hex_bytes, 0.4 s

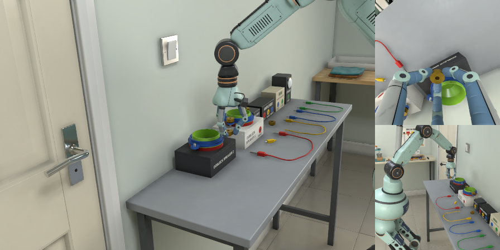R 108 430 1150, 0 100 -1, -100 0 4, 23, tips 0 -20 145, 16 10 145, -17 10 145. Base. Camera 566, -2 33 94, 100 5 0

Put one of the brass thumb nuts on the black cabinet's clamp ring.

830C2075D800800800F0B800800800800800800800800800800800800
